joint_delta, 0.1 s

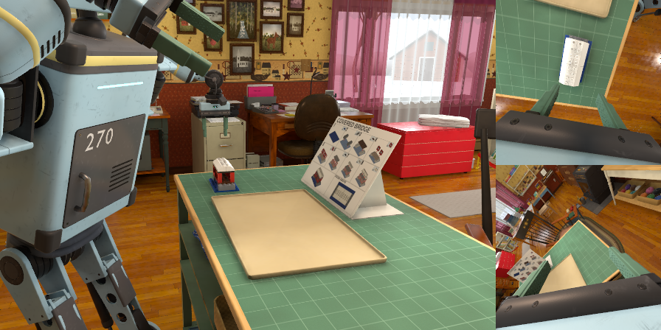R joints 91 59 -27 125 81 -87 -122, 457 -254 511, 74 39 -54, 20 -90 -39, 110. L joints 74 137 -86 114 -75 64 -85, 88 649 206, 1 0 -100, -86 -52 -1, 69. Torso joints 480. Base. Camera 692 -797 501, -30 92 -26, 95 31 0

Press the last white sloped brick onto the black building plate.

L494512528498520525490503 B500500500
